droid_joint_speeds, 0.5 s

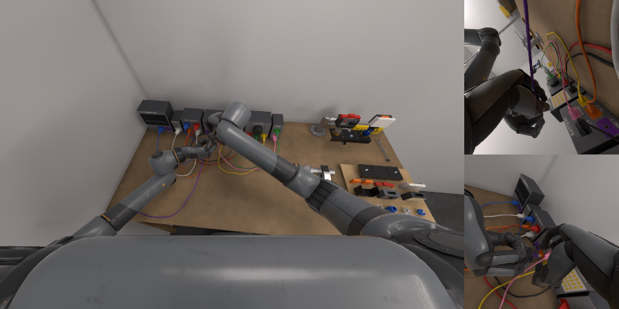R joints 30 16 -47 101 18 -69 27, 555 70 954, 4 6 -100, 82 56 6, 19, tips 17 22 108, 26 69 109, 6 44 68, -13 41 61. L joints 0 39 -34 92 -33 35 -27, 537 96 938, 91 -41 -7, 41 91 0, 0, tips 20 -39 124, 24 -57 121, 6 -51 119, -12 -33 68. Torso joints 743. Base. Head 0 58. Camera 120 1 1483, 53 0 -85, 0 -100 0

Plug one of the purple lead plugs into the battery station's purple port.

[-0.34, 0.29, 0.09, 0.65, 0.00, -0.22, -0.01, 0.80, -0.001, 0.008, -0.003, -0.001, -0.005, 0.002, 0.000, -0.002, 0.010, 0.001, 0.001, 0.005, 0.02, 0.03, -0.02, 0.00, -0.05, -0.10, 0.02, 1.00, 0.000, -0.007, -0.003, 0.000, 0.000, 0.000, 0.000, 0.003, 0.001, 0.000, 0.000, 0.000, 0.000, 0.000, 0.000, -0.002, 0.00, 0.00]
